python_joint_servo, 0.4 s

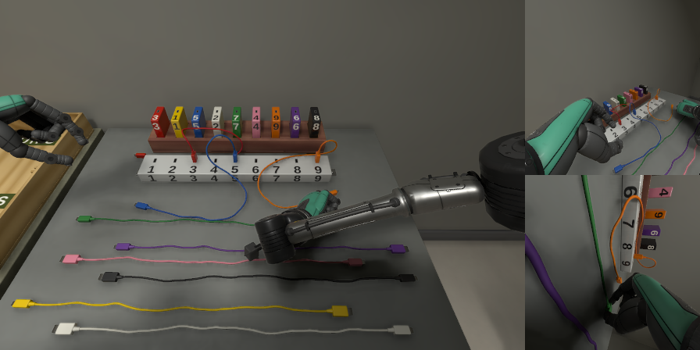R joints 80 23 -117 107 26 -112 76, 415 -162 12, 1 -78 -62, 100 1 0, 4, tips 15 34 124, 15 63 126, 6 43 72, -10 40 63, -21 39 57. L joints 81 104 -82 117 142 -40 -27, 419 310 239, 3 -58 -81, -91 31 -26, 12, tips 15 -28 124, 15 -66 125, 6 -44 75, -10 -40 66, -21 -39 60. Torso joints 270. Base. Head 0 44. Camera 123 1 520, 65 0 -76, 0 -100 0
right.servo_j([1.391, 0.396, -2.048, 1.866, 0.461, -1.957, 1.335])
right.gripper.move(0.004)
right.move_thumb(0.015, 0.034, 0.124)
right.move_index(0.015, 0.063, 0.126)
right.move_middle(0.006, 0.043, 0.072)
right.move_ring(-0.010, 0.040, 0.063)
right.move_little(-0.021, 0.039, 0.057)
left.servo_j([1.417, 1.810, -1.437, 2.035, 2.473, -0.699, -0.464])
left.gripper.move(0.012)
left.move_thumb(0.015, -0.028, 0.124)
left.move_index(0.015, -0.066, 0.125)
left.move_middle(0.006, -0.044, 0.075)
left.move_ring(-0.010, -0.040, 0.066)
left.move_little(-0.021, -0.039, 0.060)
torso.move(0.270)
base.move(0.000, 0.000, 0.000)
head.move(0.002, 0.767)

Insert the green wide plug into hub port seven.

right.servo_j([1.407, 0.408, -2.040, 1.890, 0.478, -1.966, 1.327])
right.gripper.move(0.000)
right.move_thumb(0.016, 0.044, 0.121)
right.move_index(0.017, 0.050, 0.122)
right.move_middle(0.006, 0.044, 0.067)
right.move_ring(-0.010, 0.040, 0.060)
right.move_little(-0.021, 0.039, 0.054)
left.servo_j([1.417, 1.811, -1.436, 2.036, 2.473, -0.700, -0.463])
left.move_middle(0.006, -0.043, 0.074)
